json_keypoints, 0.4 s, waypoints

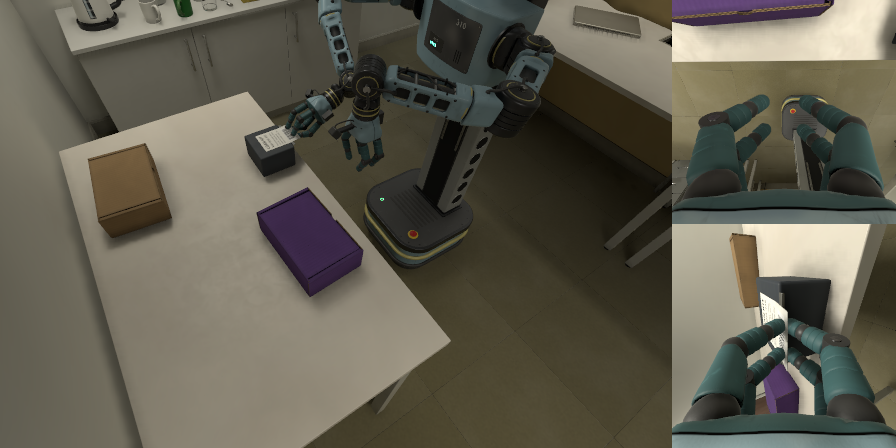R 601 -85 882, 91 0 -42, -42 -1 -91, 0, tips 19 -6 131, 19 8 131, -19 8 131, -19 -6 131. L 554 201 980, -1 0 -100, 0 -100 0, 30, tips 18 23 131, 19 -23 131, -19 -23 131, -19 23 131. Base. Camera 975 736 1618, -33 -49 -80, -85 52 3
{"right": {"points": [491.9, -85.9, 932.3, 605.0, -85.2, 891.0, 596.6, -85.4, 872.8], "thumb": [18.7, -5.5, 130.9], "index": [18.6, 7.5, 131.4], "middle": [-18.6, 7.9, 131.0], "ring": [-18.6, -5.7, 131.1]}, "left": {"points": [555.1, 201.3, 1100.3, 554.4, 176.5, 980.3, 554.4, 226.3, 980.4], "thumb": [18.5, 23.2, 131.1], "index": [18.6, -22.8, 131.0], "middle": [-18.6, -23.0, 131.3], "ring": [-18.6, 23.2, 130.9]}, "base": [0.0, 0.0, 0.000]}

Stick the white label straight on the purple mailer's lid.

{"right": {"points": [486.4, -86.1, 937.1, 599.5, -85.5, 895.7, 591.1, -85.6, 877.5], "thumb": [18.7, 11.5, 122.9], "index": [18.6, -17.5, 117.4], "middle": [-18.6, -14.1, 118.0], "ring": [-18.6, 18.3, 117.1]}, "left": {"points": [555.3, 201.4, 1100.2, 554.6, 176.3, 980.2, 554.6, 226.6, 980.3], "thumb": [18.5, 23.4, 131.1], "index": [18.6, -23.1, 131.1], "middle": [-18.6, -23.3, 131.3], "ring": [-18.6, 23.5, 131.0]}, "base": [0.1, 0.1, 0.000]}
